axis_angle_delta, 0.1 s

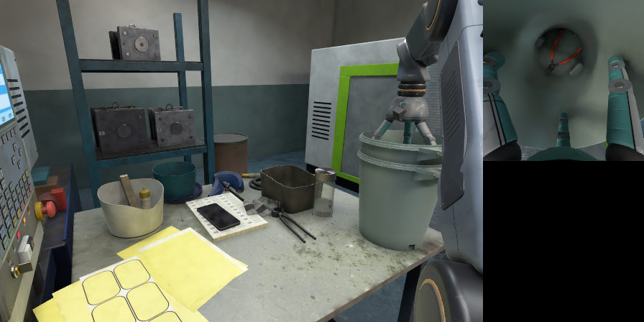R 415 -442 238, 2 0 -100, 98 -21 2, 142, tips 0 -95 138, 71 41 148, -70 41 149. Camera 29 264 431, 83 -48 -29, -50 -87 -1

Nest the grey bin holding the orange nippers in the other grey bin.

position: 0.0 0.0 -0.1; rotation: 0.59 0.81 -0.01 0.3; thumb: 0.0 -2.9 -2.4; index: 2.2 1.7 -2.9; middle: -2.3 1.7 -2.9
